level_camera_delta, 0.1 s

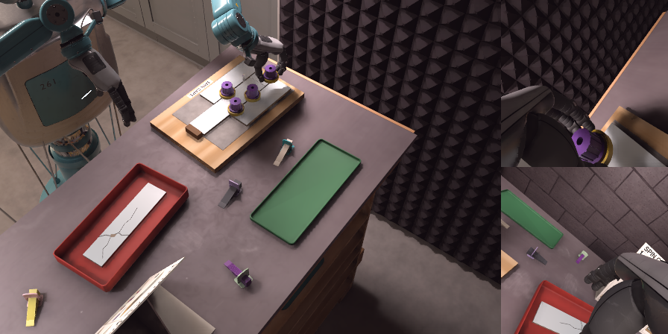R -332 880 871, 0 100 0, 69 0 -72, 96, tips 15 -12 123, 21 106 124, 4 106 125. L 21 1039 1136, 2 100 0, -83 2 -56, 40, tips 15 -16 124, 24 -71 125, 7 -71 125. Base. Camera 1130, -3 79 62, 100 3 0

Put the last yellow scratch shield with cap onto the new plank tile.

R500500500 L458501519502452502485t501486498i499507499m500507498
